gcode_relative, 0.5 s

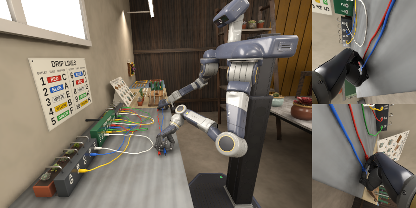R 410 -429 0, -1 -66 -75, 100 -3 1, 1, tips 17 36 105, 19 60 107, 7 44 69, -10 40 61, -21 40 55. L 417 215 1, -3 65 -76, -100 -7 -2, 1, tips 17 -36 105, 18 -60 107, 7 -43 70, -10 -40 62, -21 -40 56. Base. Camera 434 846 458, 3 -95 -30, -100 -2 -4

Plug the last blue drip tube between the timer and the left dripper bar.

T1 G91 G1 X0.2 Y0.4 Z6.1 A0.0 B0.0 C0.0 S0.6
T1 M100 (thumb) -0.5 1.2 -0.6
T1 M100 (middle) 0.0 0.1 -4.3
T1 M100 (ring) 0.1 1.1 -3.7
T1 M100 (little) -0.5 1.0 -2.4
T2 G91 G1 X0.4 Y-1.1 Z5.9 A0.0 B0.0 C0.0 S0.3
T2 M100 (middle) 0.0 -0.1 -4.3
T2 M100 (ring) 0.1 -0.9 -3.0
T2 M100 (little) -0.7 -0.2 -3.0
